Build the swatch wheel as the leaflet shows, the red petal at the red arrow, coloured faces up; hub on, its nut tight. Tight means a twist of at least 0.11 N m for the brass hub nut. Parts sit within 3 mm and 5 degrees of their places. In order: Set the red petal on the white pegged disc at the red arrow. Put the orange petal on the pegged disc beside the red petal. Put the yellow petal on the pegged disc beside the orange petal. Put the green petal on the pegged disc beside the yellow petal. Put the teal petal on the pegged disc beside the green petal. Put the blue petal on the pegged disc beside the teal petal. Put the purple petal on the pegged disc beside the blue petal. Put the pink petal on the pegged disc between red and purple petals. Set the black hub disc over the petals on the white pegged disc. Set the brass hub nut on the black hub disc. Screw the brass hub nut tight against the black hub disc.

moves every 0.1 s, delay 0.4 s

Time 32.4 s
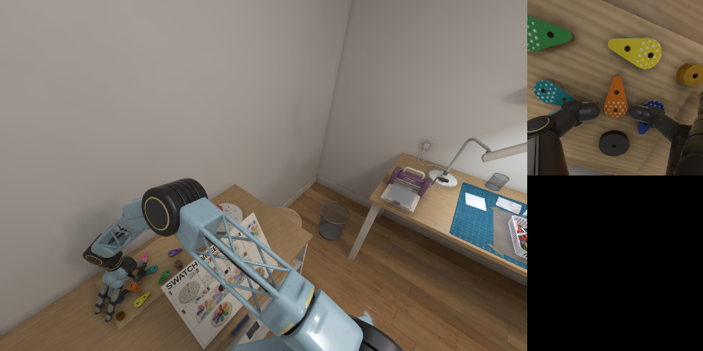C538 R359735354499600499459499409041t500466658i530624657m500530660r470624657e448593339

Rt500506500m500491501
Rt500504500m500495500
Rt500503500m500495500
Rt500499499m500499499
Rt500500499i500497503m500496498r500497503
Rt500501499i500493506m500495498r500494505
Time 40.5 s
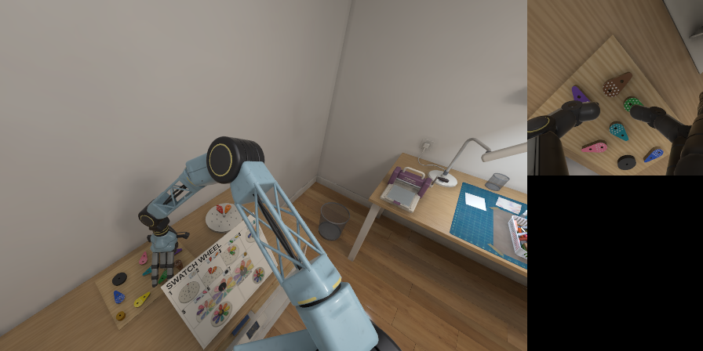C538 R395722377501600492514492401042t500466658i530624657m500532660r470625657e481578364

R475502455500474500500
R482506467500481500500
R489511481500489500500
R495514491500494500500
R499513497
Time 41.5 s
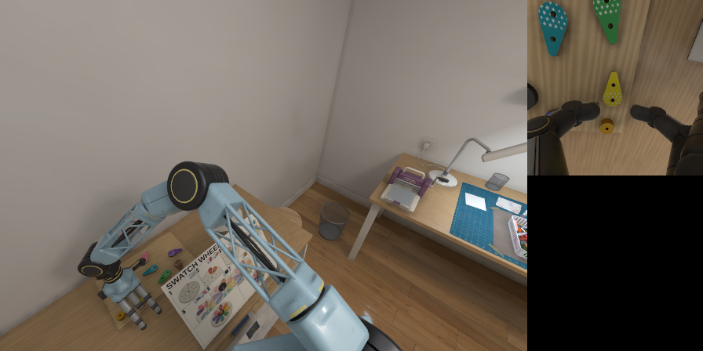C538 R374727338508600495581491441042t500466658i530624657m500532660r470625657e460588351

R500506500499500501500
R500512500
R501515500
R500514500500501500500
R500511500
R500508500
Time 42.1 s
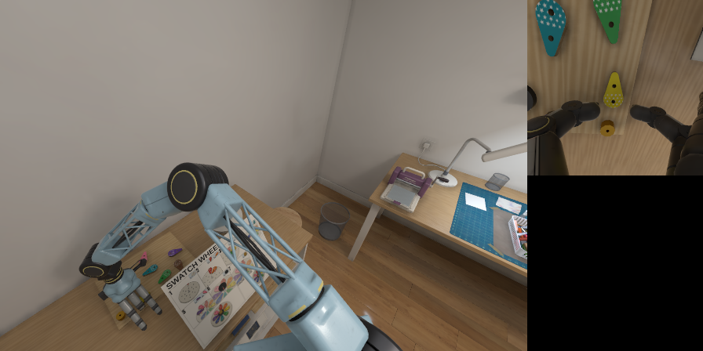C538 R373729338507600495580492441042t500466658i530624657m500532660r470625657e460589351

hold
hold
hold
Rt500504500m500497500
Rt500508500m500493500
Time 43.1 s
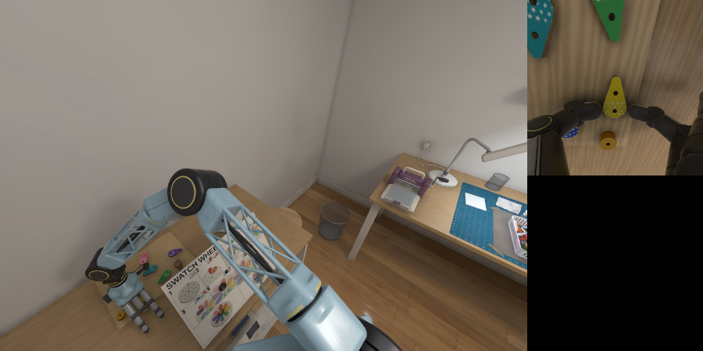C538 R373735338506600494580491441034t500471658i530624657m500528660r470625657e458593352

R500495500t500503499i500492506m500495499r500492506
R501489501t500503499i500492506m500494498r500492506
R502482502500501500500t500504499i500492506m500493498r500492506
R506476509500507500500t500505498i500492505r500492505
R513474518500515500500i500492505r500492505
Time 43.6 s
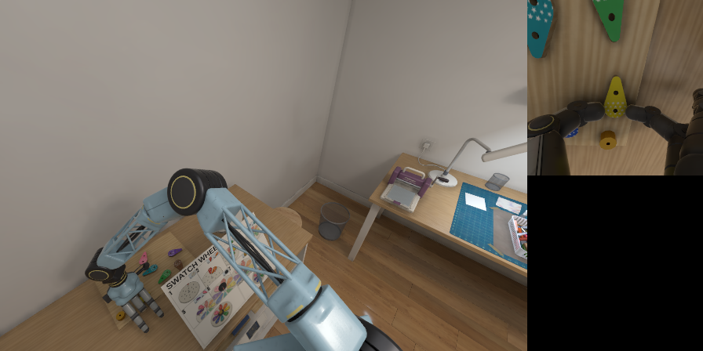C538 R373735338507600494580491441028t500473657i530617663m500524659r470618663e459592352

R523478532500526500500i500492505r500492505
R531484544499536500500i500492505m500493497r500492505
R537491553499543499500
R540496556499546499500
R541499557499546499500
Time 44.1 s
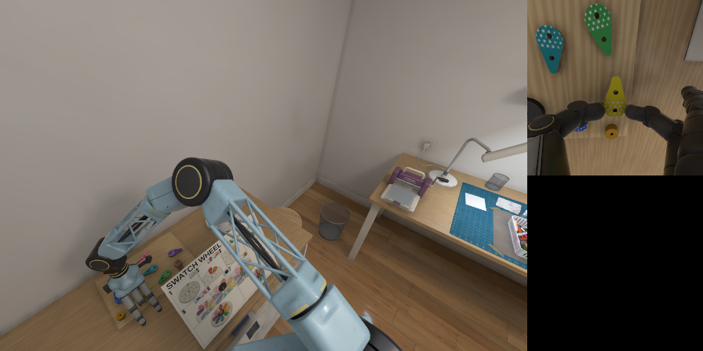C538 R377725343505600494571492430028t500473658i530606671m500524660r470607670e463585353

R541499558500546500500
R541500558500547500500
R541500556500547499500
R541500557500546499500
R540500557500546500500
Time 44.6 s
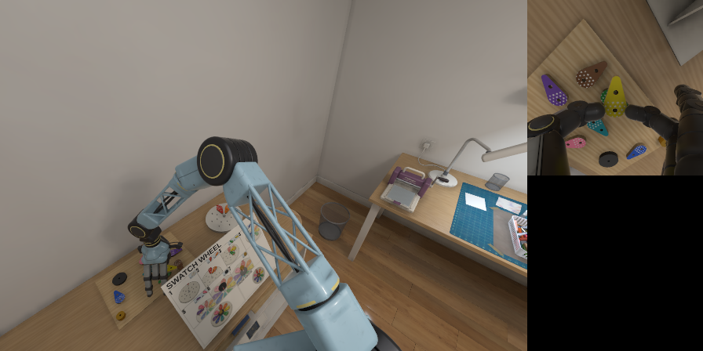C538 R398722373499600491494491401028t500474658i530599675m500524660r470600675e481573361

R540499557500547500500
R541500557500547500500
R540500557500546499500
R540500556500546499500
R540500556501547500500
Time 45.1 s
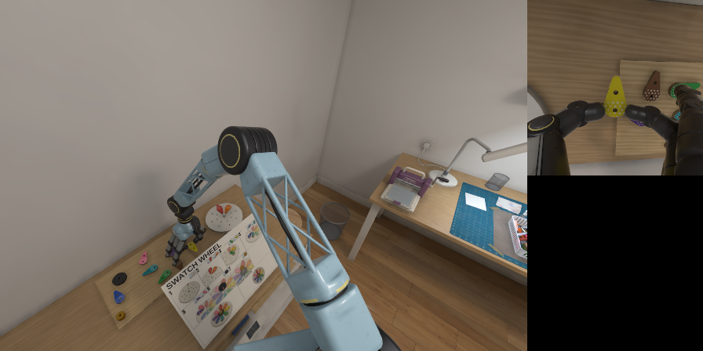C538 R416722399493600494427491432028t500474658i530599675m500524660r470600675e490569364

R540500556501547500500
R540500556500547500500
R539501557500547499500
R538502553500544499500
R533503548501539500500
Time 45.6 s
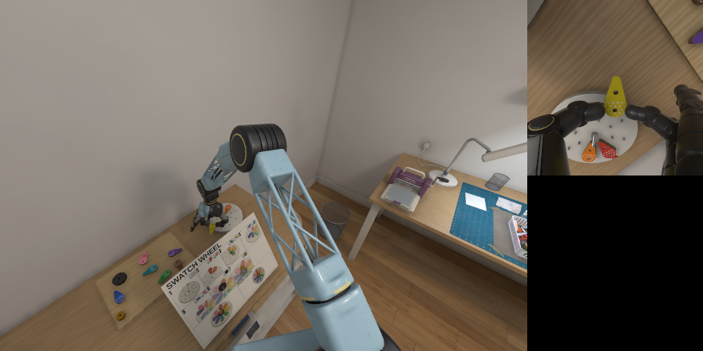C538 R438722431491600501402491517028t500474658i530599675m500524660r470600675e497570368

R527504537501531500500
R518504526501521500500
R509503513501511499500
R504501506501504499500
hold
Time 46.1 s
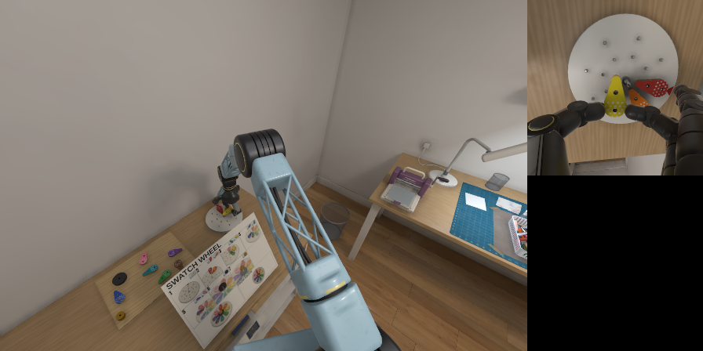C538 R454723455494600506435492575028t500474658i530599675m500524660r470600675e497576372

R500499500501500500500
hold
hold
hold
hold
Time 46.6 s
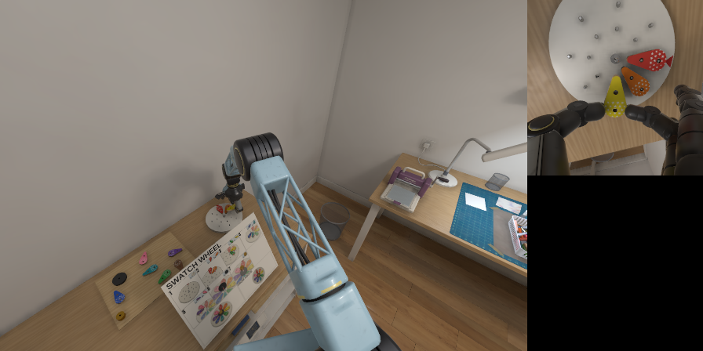C538 R458724460496600507447491584028t500474658i530599675m500524660r470600675e496580373

R500505499499501500500
R500510499499502500500
R501514499500502500500
R500513500
R500510499
R500508500
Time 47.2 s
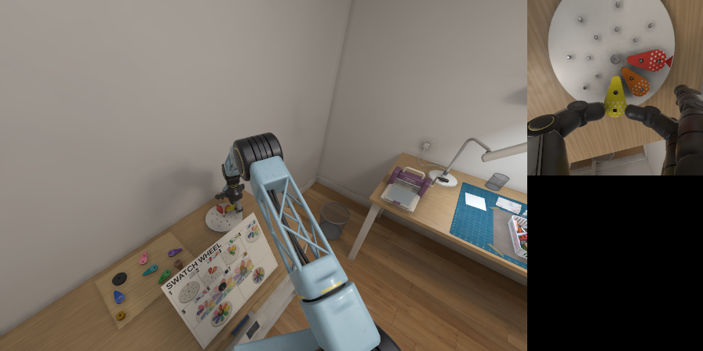C538 R458725460496600507448492585028t500474658i530599675m500524660r470600675e496581374

R501507500
R501506500
R500506500
R500506500
hold
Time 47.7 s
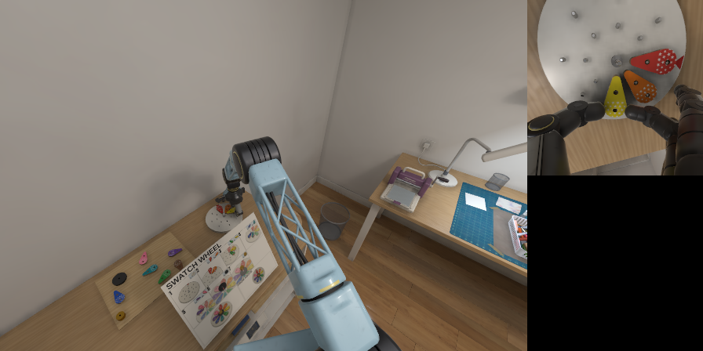C538 R458730460496600508448491585028t500474658i530599675m500524660r470600675e495585375

hold
hold
Rt500502499m500496498
R500500500t500500501m500499500
Rt500499500m500501500
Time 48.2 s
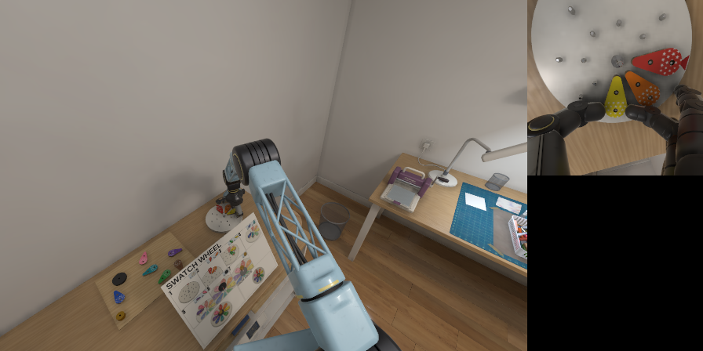C538 R458732460496600508448491585028t500474657i530599675m500525660r470600675e495586375

R500499500
R500496500t500498500m500502500
R500492499t500498500m500502500
R499486498t500494500i500511493m500505500r500511493
R497481496t500494500i500518488m500505500r500518488
R491479487500497500500i500520487r500519487
R483481476500495500500i500515489r500515489
R472487462499492500500i500509493r500509493e485477480
R464493452499491500500t500499501i500505495r500505495
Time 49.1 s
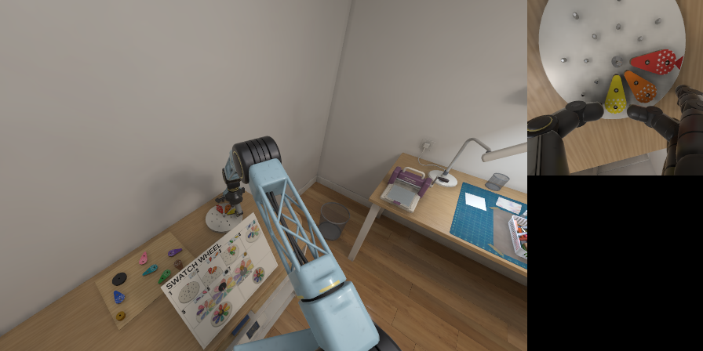C538 R457727459496600508449491585037t500469657i530607670m500529660r470608670e495582374

R460498446500489500500i500503497r500503497
R459499444500489500500i500502498
R458499444499489500500
R458500443499489500500
R459500443500488500500
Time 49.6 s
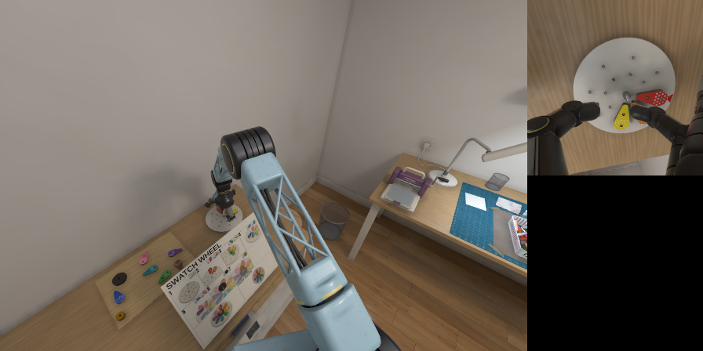C538 R444722440494600507437491577042t500466658i530623658m500531660r470623658e488571364

R459500443500488500500
R459499444499489500500
R459500444499489499500
R459500444500489500500
R458500443500489500500
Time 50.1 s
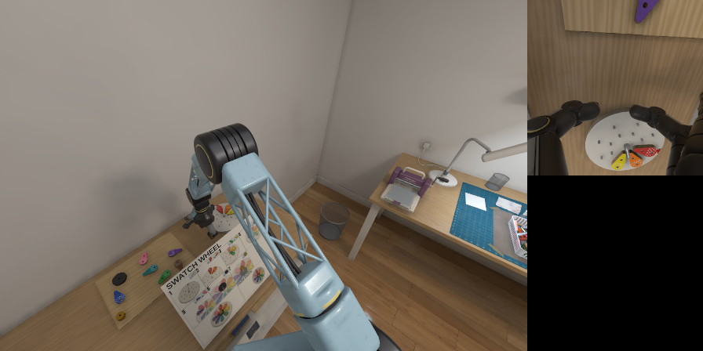C538 R422722411493600506423490563042t500466658i530625657m500531660r470624657e477564351

R460499445500489500500
R462500448500489500500
R468503457500491500500
R476507467499494500500
R486511482499497500500
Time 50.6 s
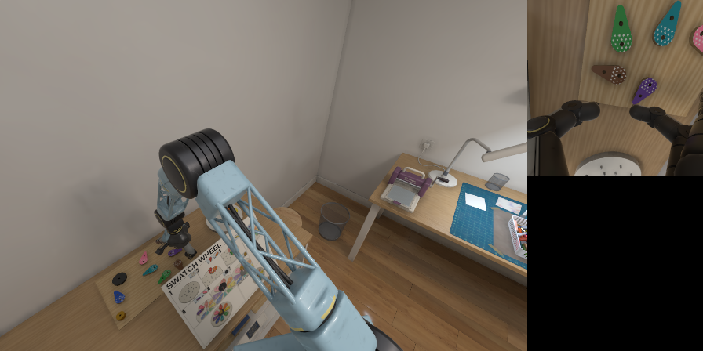C538 R402722382492600504412491547042t500466658i530625657m500531660r470624657e465561337

R494514492
R499513498
R500509499
hold
R501501500500499500500
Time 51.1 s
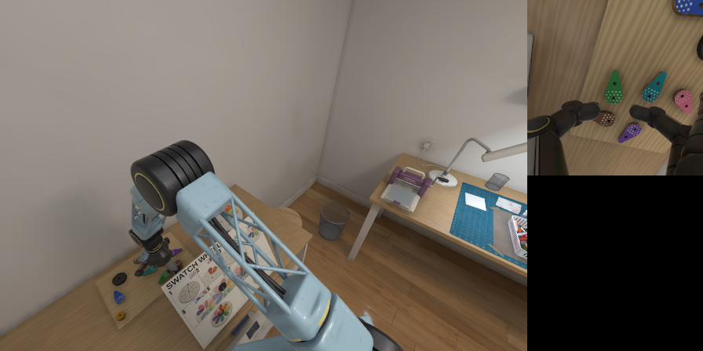C538 R391725368492600503408492538042t500466658i530625657m500531660r470624657e458563330

hold
hold
hold
R500505502500502501500
R500510504
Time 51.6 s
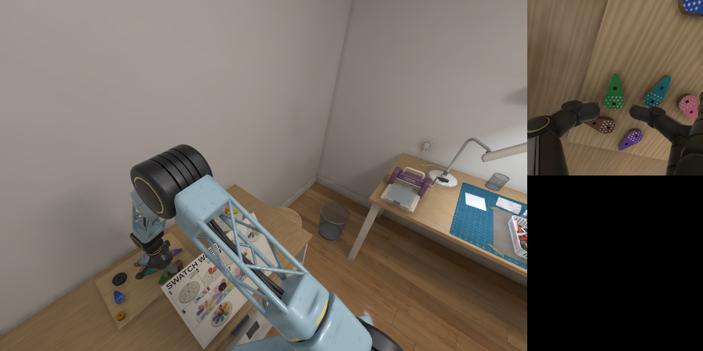C538 R391728368492600503408492538042t500466658i530625657m500531660r470624657e457566331

R501514503
R500514501500501500500
R500511500
R500508500
hold
hold
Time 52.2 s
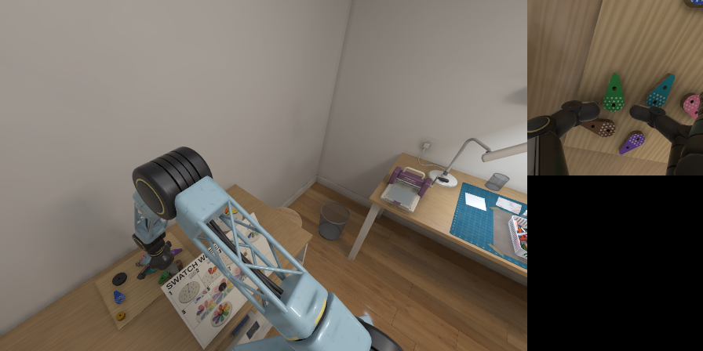C538 R391732369492600503408491539042t500466658i530625657m500531660r470624657e456569332

hold
hold
Rt500503500m500498500
Rt500506500m500495500
Rm500491500
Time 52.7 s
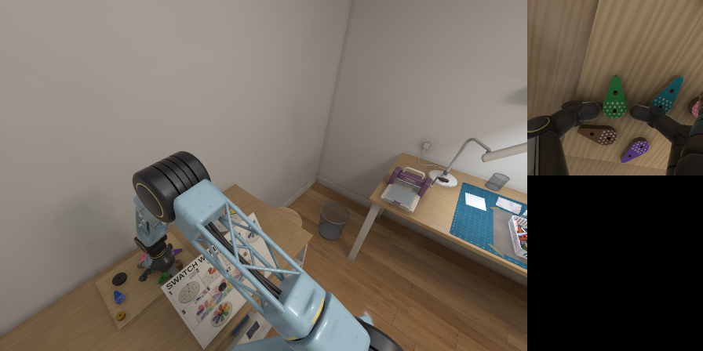C538 R391735369492600503409491540042t500466658i530625657m500531660r470624657e454571333

Rt500505500m500495500
Rm500495500
Rt500503500m500499500
Rt500499499i500499501m500497499r500499501
Rt500500498i500495505m500495498r500495505
Ri500493506r500493506
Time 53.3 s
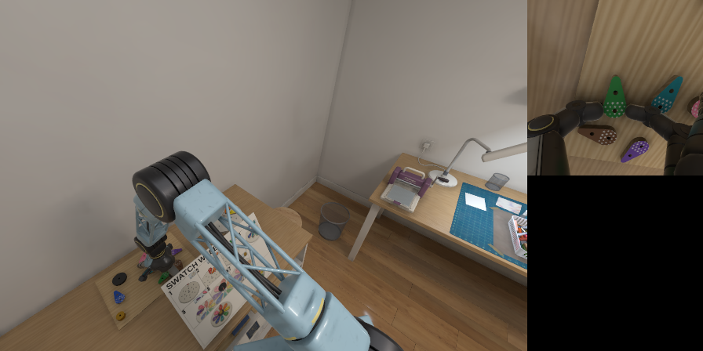C538 R391735369492600503409491540029t500472658i530625657m500524660r470624657e454571333

R500497500t500503499i500493506m500495499r500493506
R501493500i500494505m500495498r500494504
R502485501t500504499i500493505m500494498r500493505
R504479504500502500500t500505498i500493505m500493497r500492506
R511475512500506500500t500506498i500494504m500492497r500492505
R520476522500511500500i500492505r500492505
R531481534500517500500i500492505r500492505
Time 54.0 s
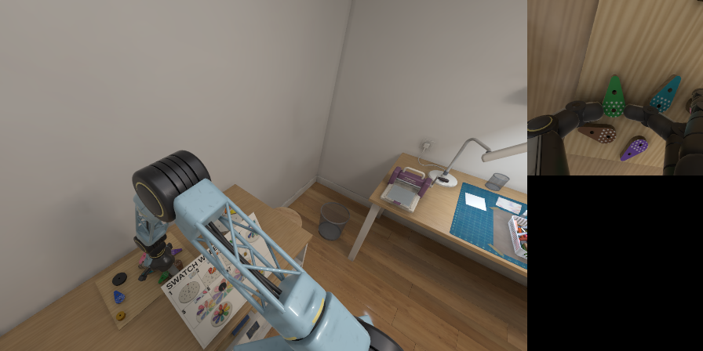C538 R391733369492600503409491540028t500472658i530617664m500522660r470616664e456569332

R538487543500522500500i500492505r500492505
R544494549500525499500t500505498i500494504m500491496r500493504
R545498550499526500500
R546500551500526500500
R546500552500526500500i500500499r500498501
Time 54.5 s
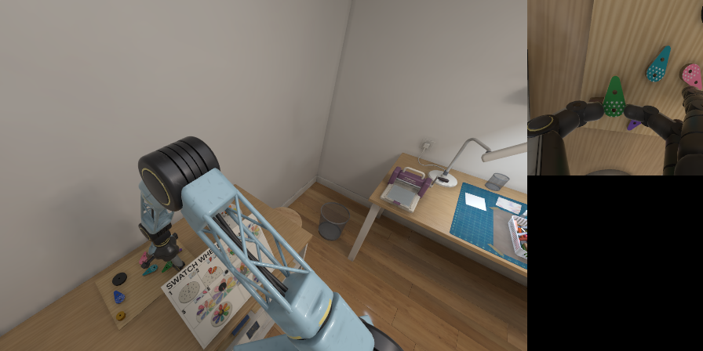C538 R398723377492600505416490553027t500472658i530606671m500523660r470605671e461562333

R545500550500526499500e510506516
R546500551500526499500e510508516
R546500551500526500500i500496502e510509517
R546500551501526500500i500494503r500499500e512511519
R546501551501526500500e512513521
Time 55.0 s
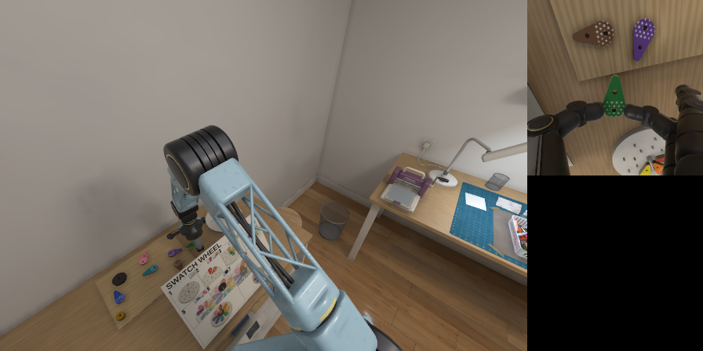C538 R423721405495600507451491587027t500472658i530600674m500523660r470598675e471562344

R544501550500525500500e511515521
R541501547500523500500r500498501e510516520
R536504540500520499500
R525504528501514499500
R516503517501509500500
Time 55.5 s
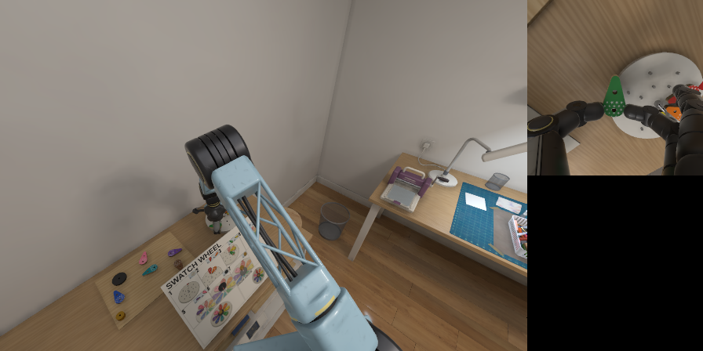C538 R444721428499600509491491599027t500472658i530596676m500523660r470597676e476566352

R507501508
hold
hold
hold
hold
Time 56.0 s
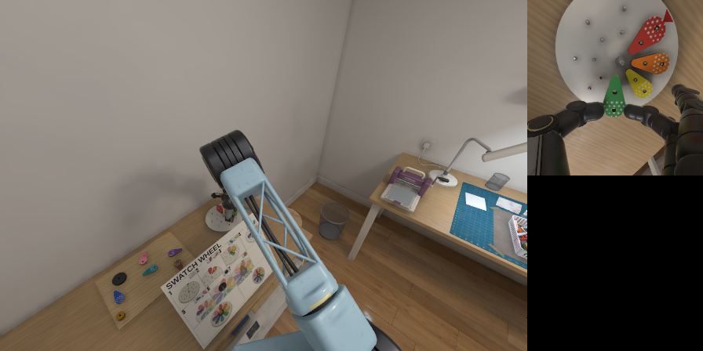C538 R459723446502600508522492597027t500472658i530595676m500523660r470595677e480573360

R501505500
R501509501500501500500
R500512501
R500511501
R500511499
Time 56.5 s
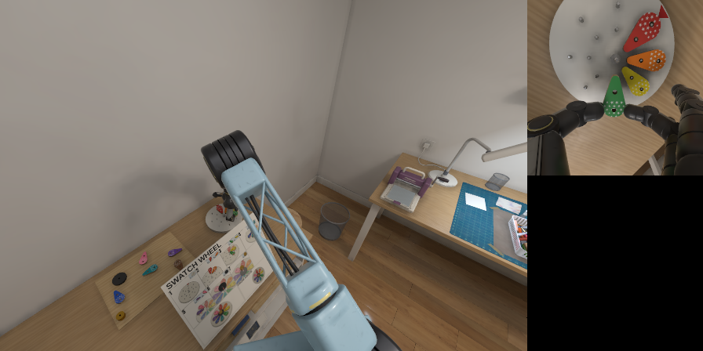C538 R460723447502600509522491597027t500472658i530595676m500523660r470595677e480574360

R501509499
R500507500
R500506500
R500506500
R500505500
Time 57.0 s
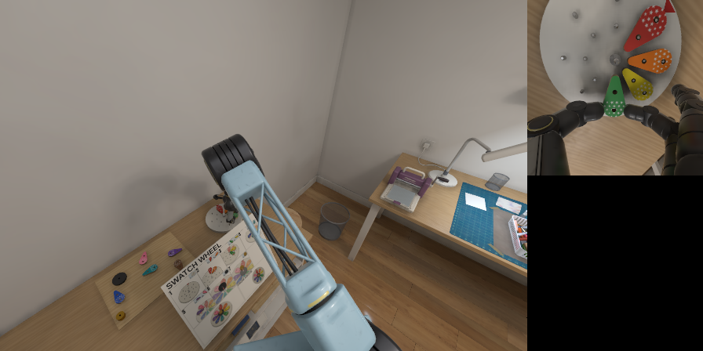C538 R460728447502600508523491597027t500472658i530595676m500523660r470595677e479577362

R500503500
hold
hold
Rt500502499m500495498
R500500500t500500501m500499500
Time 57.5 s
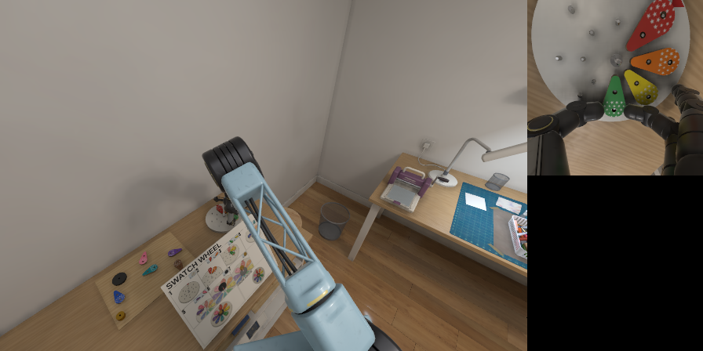C538 R460732447502600509523491597027t500472658i530595676m500523660r470595677e479580363

Rt500499500m500501500
R500499500
R500496500t500498500m500502500
R500492499t500498500m500502500
R499486499500499500500t500495500i500507497m500506500r500507497
R496481497t500494500i500517491m500508500r500517491
R488479490500496500500t500496500i500517490m500506500r500521487
R478482480500492500500i500515490r500519487
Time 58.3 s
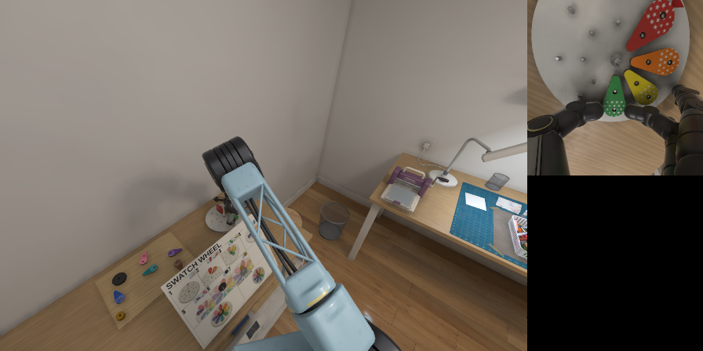C538 R460731447502600509523491597030t500471658i530595676m500524661r470595677e479579363

R464487470500488500500i500511492r500514489
R454494462499486499500i500512491r500509492
R448498458499483499500r500506495
R447500456500483500500
R447499456500483500500i500503497
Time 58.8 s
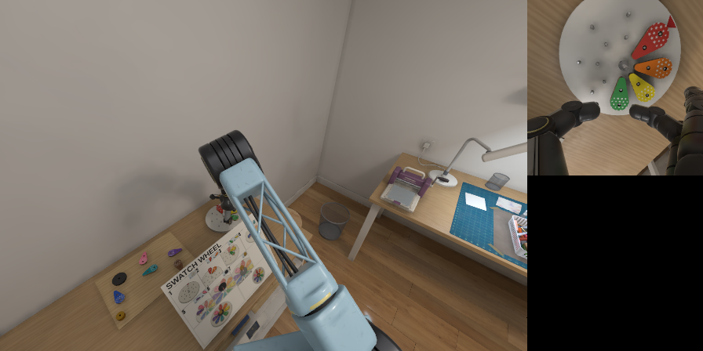C538 R454722442501600509515491598042t500466658i530614666m500531661r470617664e477570356

R447499455500483500500
R447500455500482500500i500504497
R447500455500482500500i500504496
R447500456499483500500i500503497
R446500455499483500500i500501499
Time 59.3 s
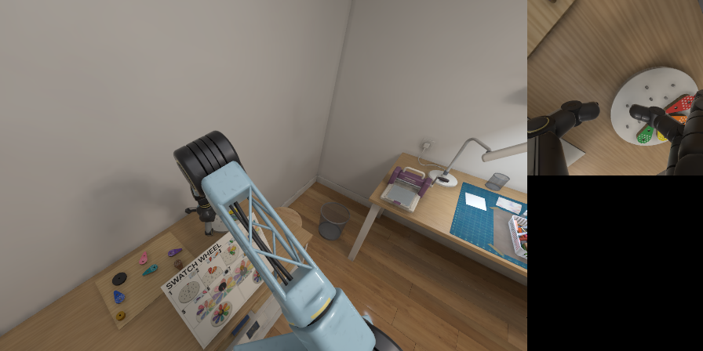C538 R428721420499600509487491599042t500466658i530622660m500531661r470625657e466567344

R447500456500483500500
R447499456500482501500e479505476
R448499457500483501500e480507478
R451501459500484500500
R460504466500487500500
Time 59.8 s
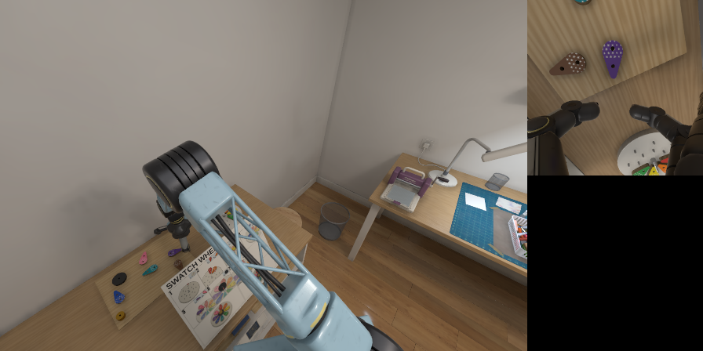C538 R401721397497600508457492590042t500466658i530625657m500531661r470625657e456568332

R469507474500490501500
R483511486500494501500
R492514494
R499514498
R500509500
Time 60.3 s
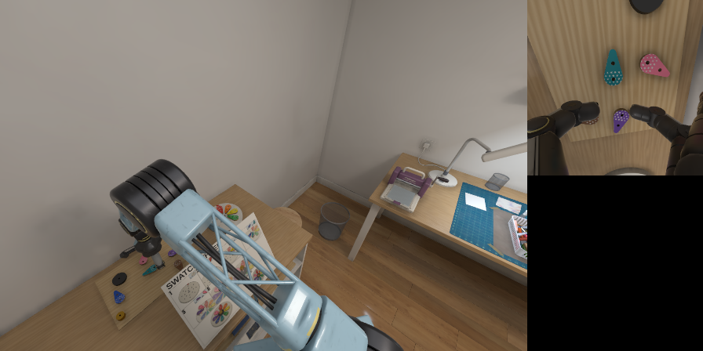C538 R377722377495600507434491575042t500466658i530625657m500531661r470625657e447573323

R500503500
hold
hold
hold
R501505501499499500500
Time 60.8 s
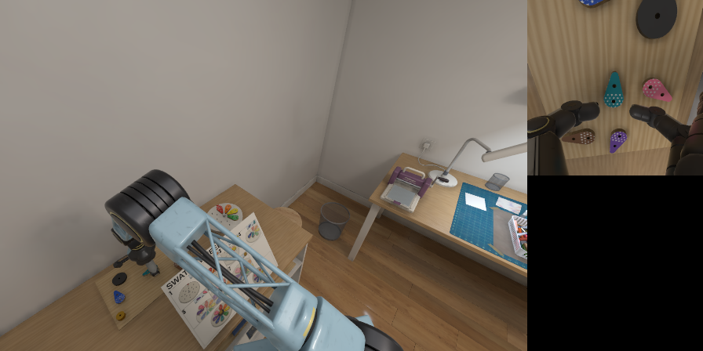C538 R374728374494600507432491572042t500466658i530625657m500531661r470625657e445577323

R501511501
R501515501
R500514500
R500510500
R501508500
